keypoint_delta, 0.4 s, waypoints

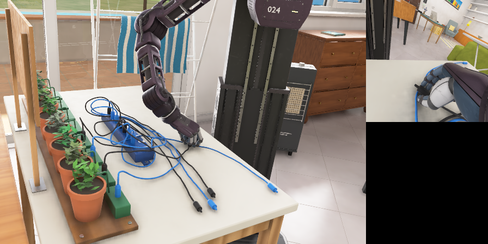R 72 522 1030, 14 95 28, 96 -6 -28, 18, tips 13 24 104, 20 55 105, 5 55 105, -8 34 55, -18 32 50. Base. Camera 536, 4 40 92, 100 -9 0

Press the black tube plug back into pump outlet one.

R500500500518499495482501505t503528488i498485495m500486494r500500497l500500498 B500500500
